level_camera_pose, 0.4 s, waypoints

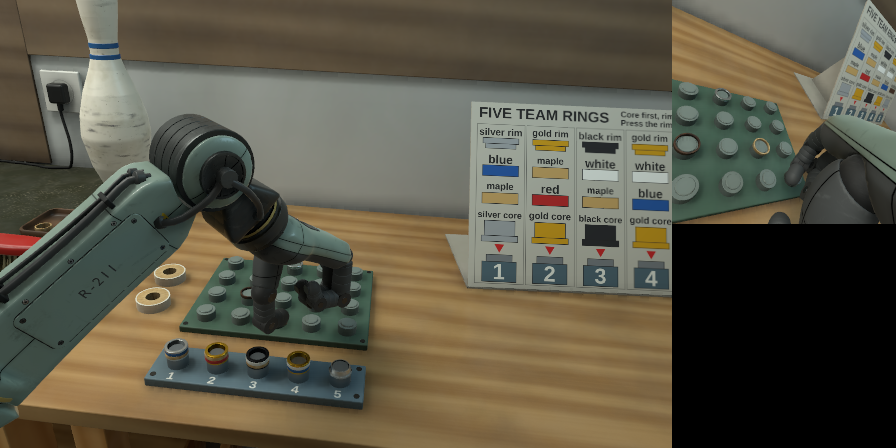R -30 363 499, 1 100 -1, 73 0 68, 19, tips 22 30 129, 23 83 130, 8 52 89, -13 49 79. Camera 414, 2 42 91, 100 -4 0
R493591375501600499573500568019t500500500i500500500m500500500r500500500

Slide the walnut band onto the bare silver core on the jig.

R475593396501600500573499568019
